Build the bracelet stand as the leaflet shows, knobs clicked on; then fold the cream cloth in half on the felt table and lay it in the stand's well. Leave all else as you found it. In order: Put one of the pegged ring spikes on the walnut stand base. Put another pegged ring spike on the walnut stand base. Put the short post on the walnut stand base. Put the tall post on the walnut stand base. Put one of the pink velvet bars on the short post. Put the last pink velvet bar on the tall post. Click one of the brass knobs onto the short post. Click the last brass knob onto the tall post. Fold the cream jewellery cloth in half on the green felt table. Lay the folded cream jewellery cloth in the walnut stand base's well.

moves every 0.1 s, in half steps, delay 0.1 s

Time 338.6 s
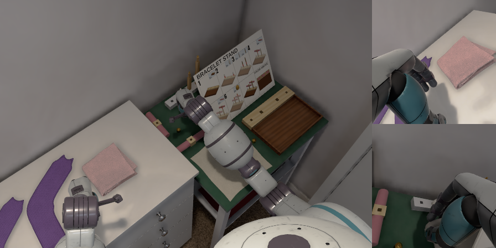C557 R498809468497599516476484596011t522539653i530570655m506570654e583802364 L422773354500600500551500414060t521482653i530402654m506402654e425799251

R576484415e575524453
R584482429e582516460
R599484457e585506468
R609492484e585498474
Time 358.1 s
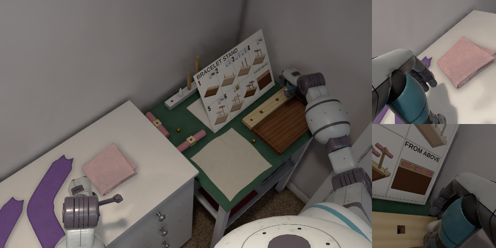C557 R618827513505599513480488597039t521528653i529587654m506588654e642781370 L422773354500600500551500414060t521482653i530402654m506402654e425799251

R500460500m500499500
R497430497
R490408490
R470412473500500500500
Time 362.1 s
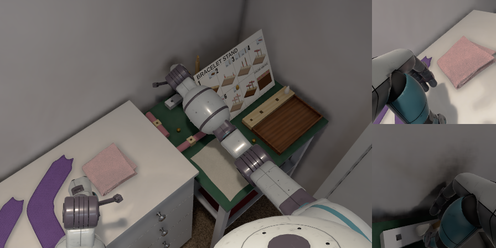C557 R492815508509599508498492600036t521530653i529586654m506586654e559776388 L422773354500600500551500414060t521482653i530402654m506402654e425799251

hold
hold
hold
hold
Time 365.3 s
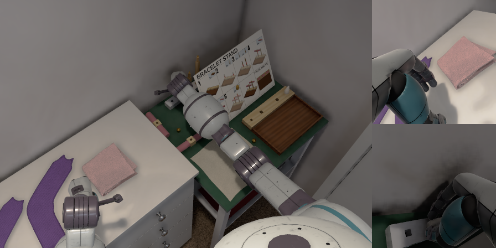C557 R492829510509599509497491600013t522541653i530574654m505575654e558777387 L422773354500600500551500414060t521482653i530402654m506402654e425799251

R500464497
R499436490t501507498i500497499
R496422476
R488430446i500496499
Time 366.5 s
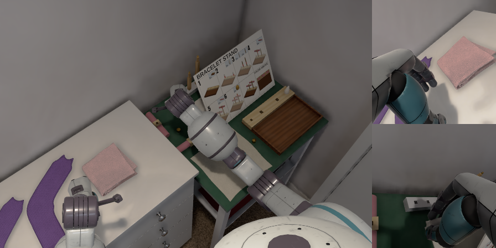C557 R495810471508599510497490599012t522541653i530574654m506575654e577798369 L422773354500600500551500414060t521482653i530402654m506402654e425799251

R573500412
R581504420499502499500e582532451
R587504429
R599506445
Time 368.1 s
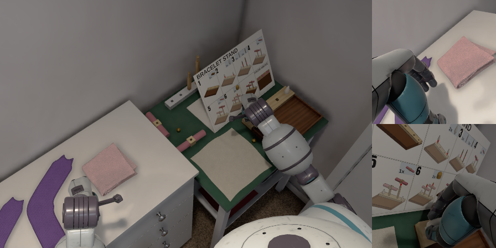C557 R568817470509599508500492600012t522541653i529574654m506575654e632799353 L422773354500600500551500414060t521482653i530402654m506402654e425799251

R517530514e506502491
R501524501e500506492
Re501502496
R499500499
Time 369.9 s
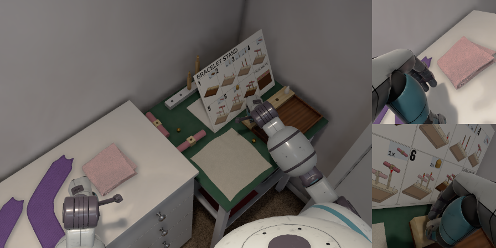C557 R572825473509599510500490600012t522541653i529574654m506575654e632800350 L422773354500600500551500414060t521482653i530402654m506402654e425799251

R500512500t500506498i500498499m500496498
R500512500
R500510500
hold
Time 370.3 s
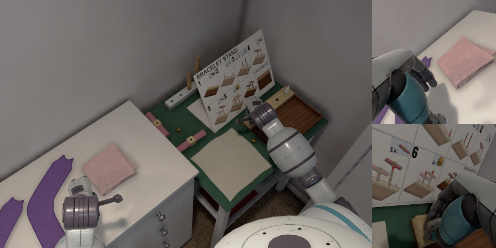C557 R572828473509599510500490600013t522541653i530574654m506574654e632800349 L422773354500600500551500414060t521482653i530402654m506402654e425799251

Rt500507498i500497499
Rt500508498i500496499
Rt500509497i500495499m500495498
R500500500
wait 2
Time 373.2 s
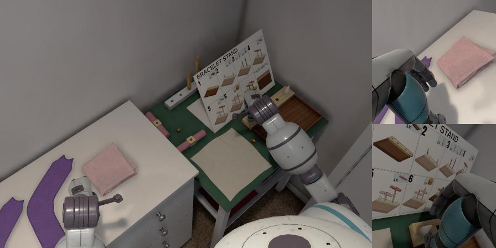C557 R563803460508599511500489599038t521529653i530587654m506587654e630800352 L422773354500600500551500414060t521482653i530402654m506402654e425799251

R459534442
R477554466
R489546486
R497530497
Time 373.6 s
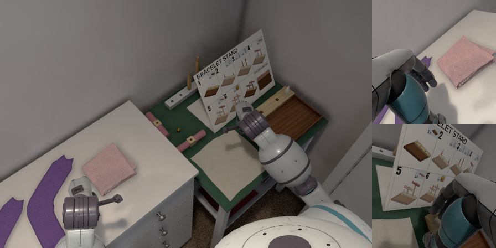C557 R556809450509599510500490599038t521529653i530587654m506587654e629803346 L422773354500600500551500414060t521482653i530402654m506402654e425799251

R499514499
hold
hold
hold
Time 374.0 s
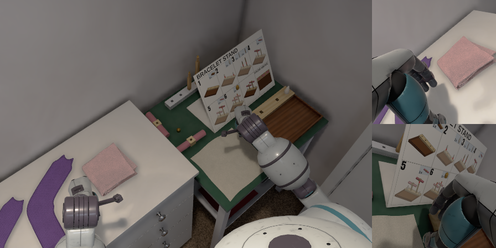C557 R556811449509599510500490600038t521529653i530587654m506587654e629804345 L422773354500600500551500414060t521482653i530402654m506402654e425799251

Rt500499500i500501501
Rt499493501i498510502m500492496
Rt500478502i496524503m501478479
Rt501470501i494531500m502468454
Rt501469498i493527497m502476451
Rt500477496i495519495m502491464
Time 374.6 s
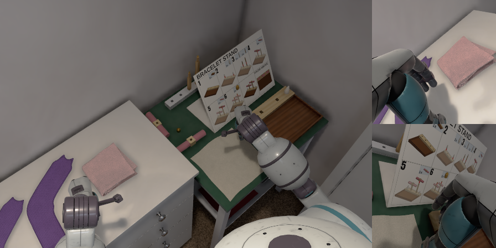C557 R556811449509599510500490600057t521509656i526611657m507563631e629804345 L422773354500600500551500414060t521482653i530402654m506402654e425799251

Rm501499486
Rm500500494
Rm500500497
hold
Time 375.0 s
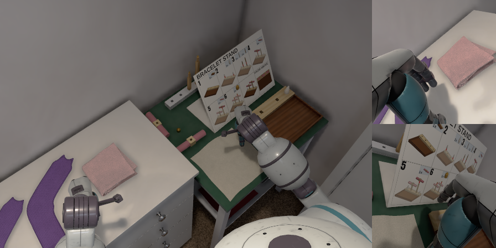C557 R556811449509599510500490600085t521487652i521630652m509554594e629804345 L422773354500600500551500414060t521482653i530402654m506402654e425799251

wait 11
R487498502501496496500t500509501i500489502
R470494502506494491500t500512501i500486502
R455490503507490487500t500514501i500485501
R442490502508488483500t500512501i500488501
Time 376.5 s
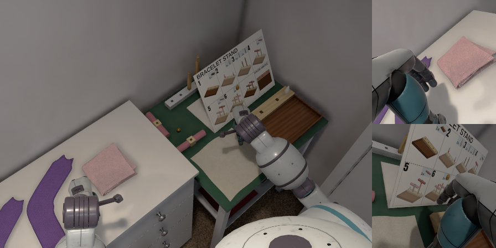C557 R554811450511599512497489599073t521494653i522620654m509554593e628804346 L422773354500600500551500414060t521482653i530402654m506402654e425799251

R434488505508486480500t500511500i500489500
R428488505510486479500t500511500i500489500
R429486506510486479500t500511500i500489500
R431486505510484479500t500511500i500490500e464488543
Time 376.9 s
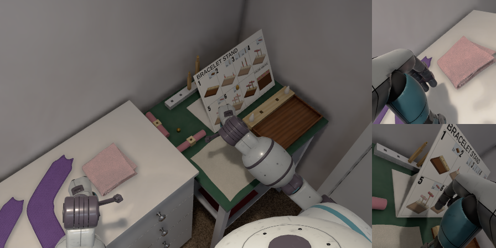C557 R541808451522596519487484598051t521508653i522605654m509554593e621803353 L422773354500600500551500414060t521482653i530402654m506402654e425799251

R434486508508484480500t500511500i500489500
R436486510508484480500t500510500i501489500
R438488512508484480500t500509500i501489500
R441488512510484479500t500509500i501494500
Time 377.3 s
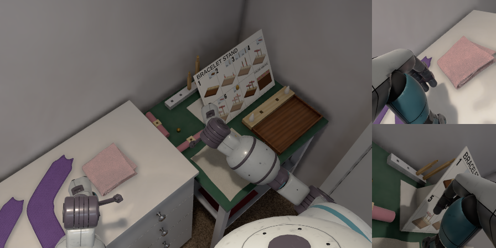C557 R529805452534590528474480594031t521521653i522592655m509554593e612800362 L422773354500600500551500414060t521482653i530402654m506402654e425799251

R444488515510484479500t500509500i500496500
R445486519511484480500t500499500i500499500
R444484526510484482500t501502499i501494499m500500498
R444482534508484480500t500501500i500498500m500500499
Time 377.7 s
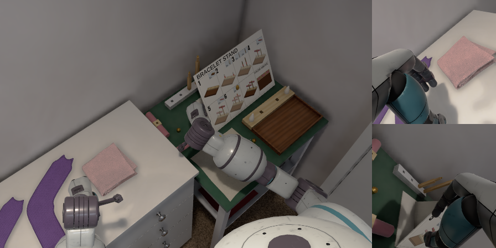C557 R517802456543582539460479589019t521530653i523585655m509554593e604798368 L422773354500600500551500414060t521482653i530402654m506402654e425799251

R447480543510484479500t500504500i500498500e464472543
R454480547510484479500t500503501m500500501e471468541
R464484551510484479500t500503500i500497500m500501500e479470538
R469484557510484482500t500501500i500500501m500500501e482470536
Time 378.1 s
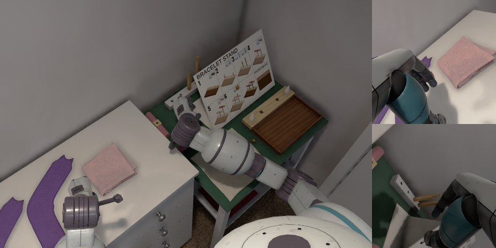C557 R507798464550571549448480583016t522532653i523582654m509554592e596793376 L422773354500600500551500414060t521482653i530402654m506402654e425799251

R475492560510484482500t500501500i500501500
R475494562510484482500i500501500
R478500568507490487500
R481504574503494494500
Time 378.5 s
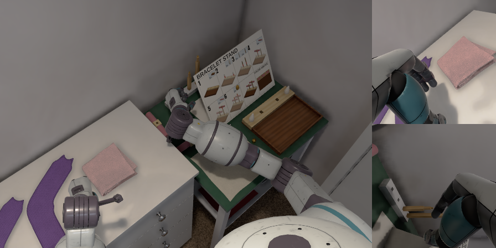C557 R500796478554559560436483575014t522534653i523582655m509554593e590786384 L422773354500600500551500414060t521482653i530402654m506402654e425799251

R484508579
R487514579
R489520576e470476521
R492520576
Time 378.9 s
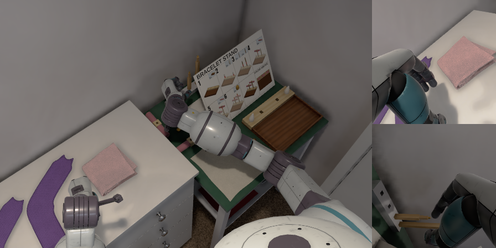C557 R496798494555558561435484574014t522534653i523582655m509554593e583781388 L422773354500600500551500414060t521482653i530402654m506402654e425799251

R492522571
R492526562
R495530545
R497536528
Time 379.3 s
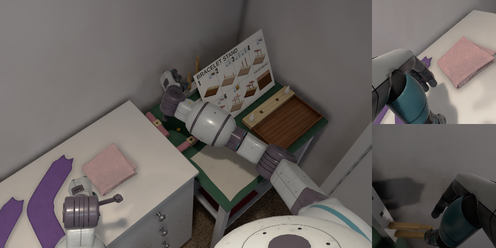C557 R494802507555558561435484574014t522534653i523582655m509554593e576777391 L422773354500600500551500414060t521482653i530402654m506402654e425799251

R499536513
R500528503
R500514500
hold
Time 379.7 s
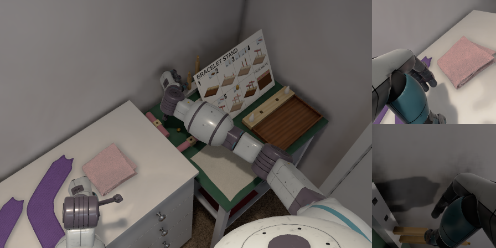C557 R494808510554558561435483574014t522534653i523582655m509554593e574778390 L422773354500600500551500414060t521482653i530402654m506402654e425799251

hold
hold
hold
R513510515t500502500i500499500
R526518531499502501500t500505499i500496499m500500498
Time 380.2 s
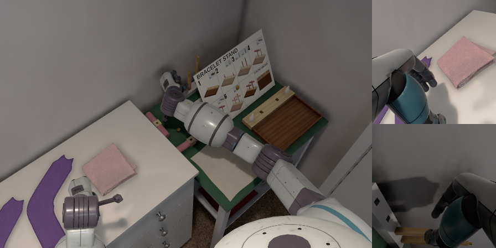C557 R494808510554558561435483574014t522534653i523582655m509554593e575778390 L422773354500600500551500414060t521482653i530402654m506402654e425799251

R536524538t500501500i500499500m500501500
R531522534t500502500i500498500
R528520525t500499500i500501500m500500501
R521512518
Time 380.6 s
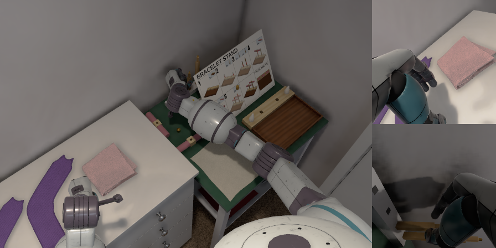C557 R501814518554559560436483575010t522537653i523580655m509555593e575776391 L422773354500600500551500414060t521482653i530402654m506402654e425799251

R511506508
hold
hold
hold
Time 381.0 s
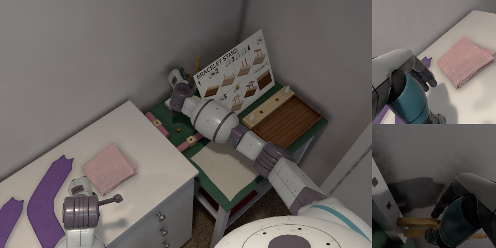C557 R502814519554559560435483574011t522536653i523581654m509554593e576776391 L422773354500600500551500414060t521482653i530402654m506402654e425799251

Rt500501500
Rt500504500i500497500
hold
Rt499504500
Rt499504500i500497500
hold
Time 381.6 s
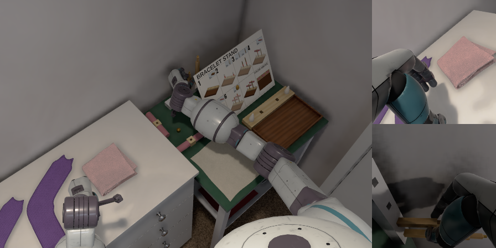C557 R502814519554559560435483574005t521540653i523578654m509554593e576776391 L422773354500600500551500414060t521482653i530402654m506402654e425799251

Rt500504500i500497500
Rt500504500i500497500
Rt500501500i500499500
Rt501503499i501497499m500500499
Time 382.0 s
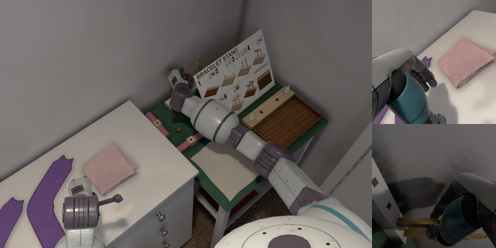C557 R502814519554559560435483574001t521544653i524576655m509554593e576776391 L422773354500600500551500414060t521482653i530402654m506402654e425799251

Rt501507498i501493498m500500496
Rt501511497i501490497
Rt501510497m500500496
Rt501511497i502490497m500500496
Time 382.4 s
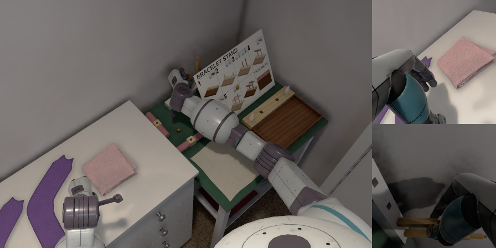C557 R502814519554559560435483574000t521545653i524574654m509554590e576776391 L422773354500600500551500414060t521482653i530402654m506402654e425799251

Rm500500496
Rm500500496
Rt501510497m500500496
hold
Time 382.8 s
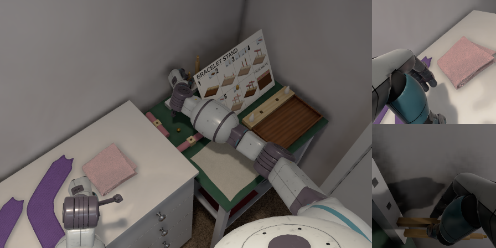C557 R502814519554559560435483574000t521545653i524574654m509554585e576776391 L422773354500600500551500414060t521482653i530402654m506402654e425799251

Rm500500496
hold
R500490500
R500474500m500501498e509490508
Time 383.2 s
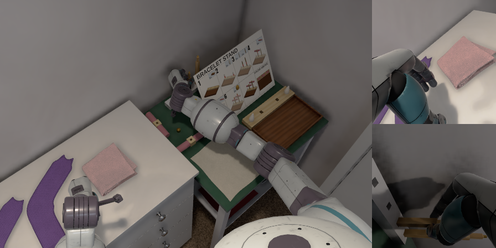C557 R502814519554559560435483574000t521545653i524574654m509555580e576776391 L422773354500600500551500414060t521482653i530402654m506402654e425799251

R499450496e513486513
R494426486e516486513
R484422465e516496504
R470432434e511508494
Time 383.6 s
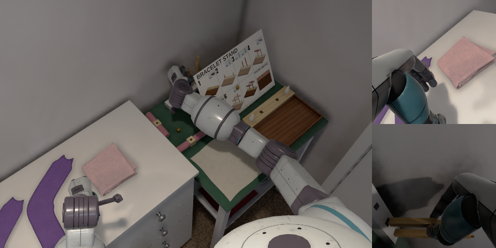C557 R502803517554559560435483574000t521545653i524574654m509556579e580774393 L422773354500600500551500414060t521482653i530402654m506402654e425799251

R460452410e507520484
R460462399e504524482
R468464398e505524480
R481460397e510522482
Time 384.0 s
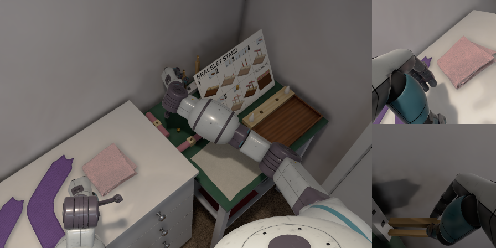C557 R495793499553559561435483574000t521545653i524574654m509556579e582778390 L422773354500600500551500414060t521482653i530402654m506402654e425799251

R499452398e521520484
R516446401e530516487
R537446411e542512488
R556448420e554508488
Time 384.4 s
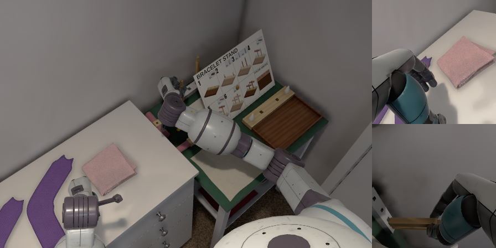C557 R495783479553559561434483574000t521545653i524574654m509556579e589782387 L422773354500600500551500414060t521482653i530402654m506402654e425799251

R579462437499504499500e571506488
R596480457
R610498479
R615512498499504499500
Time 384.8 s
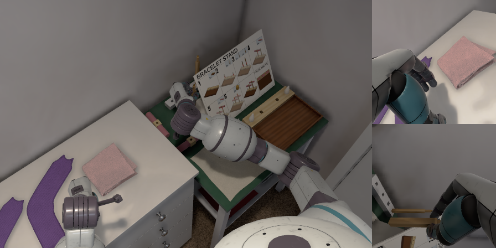C557 R512777468553559561435483574000t521545653i524574654m509556579e606783384 L422773354500600500551500414060t521482653i530402654m506402654e425799251

R613524513e606488478
R609530520e604482477
R608534525501502499500e602478474
R606534526
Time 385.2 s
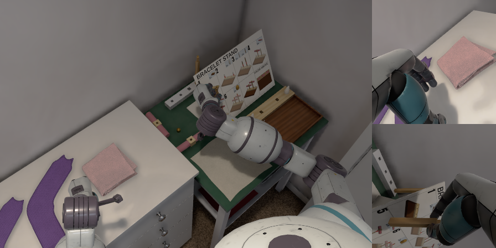C557 R531780470554559560436483575000t521545653i524574654m509556579e622781381 L422773354500600501551500414060t521482653i530402654m506402654e425799251

R608536527500502500500
R609534526
R608534525
R606534526e587456471
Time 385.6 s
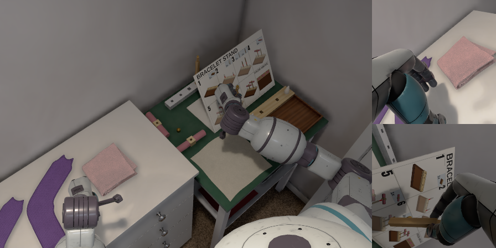C557 R556788476555559559437483576000t521545653i524574654m509556579e646774373 L422773354500600501551500414060t521482653i530402654m506402654e425799251

R606534526t502510497e583450472
R606534526e578450472
R591540522e561460473
R571552516
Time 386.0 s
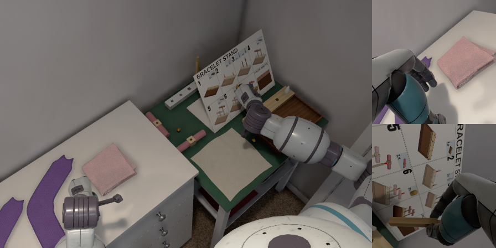C557 R577795482555559559437483576000t522545653i524574654m509556579e662765368 L422773354500600501551500414060t521482653i530402654m506402654e425799251

R545554511
R521550507
R504534501
hold
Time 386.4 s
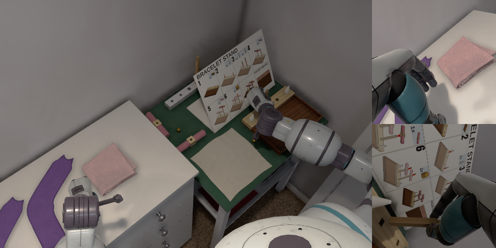C557 R585805484555559559437483576000t522545653i524574654m509556579e664766364 L422773354500600500551500414060t521482653i530402654m506402654e425799251

hold
R500500500
hold
hold
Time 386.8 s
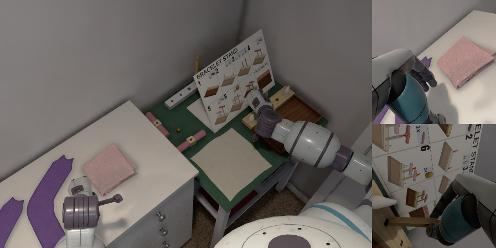C557 R585806484555559559437483576000t522545653i524574654m509556579e664766364 L422773354500600500551500414060t521482653i530402654m506402654e425799251

hold
R500500500500502500500
R501502499
R503506497500504497500
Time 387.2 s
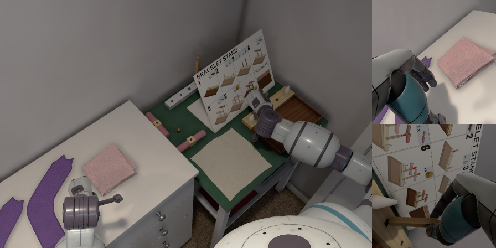C557 R585807484556559559437483576000t522545653i524574654m509556579e664766364 L422773354500600500551500414060t521482653i530402654m506402654e425799251

R501508499
R500510500
R500510500
R500512500
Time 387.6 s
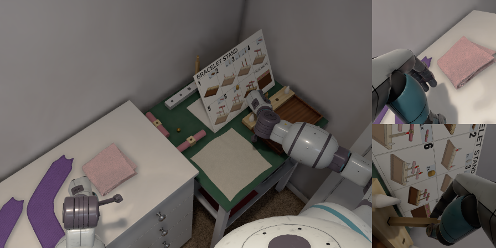C557 R586808483557558558438484577000t522545653i524574654m509556579e663767364 L422773354500600500551500414060t521482653i530402654m506402654e425799251

R500512500
R500510500
R500510500
R500512500
